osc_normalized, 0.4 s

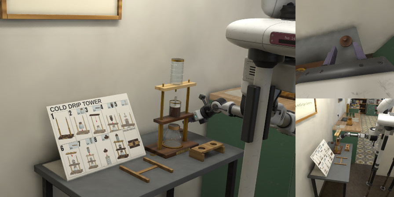R 869 -208 81, 80 17 -57, 21 -98 1, 50. Base. Camera -624 1026 679, 81 -53 -24, -53 -84 5

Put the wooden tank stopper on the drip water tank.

[0.247, 0.046, -0.171, 0.011, 0.009, 0.001, 0.08, 0.000, 0.000, 0.000]
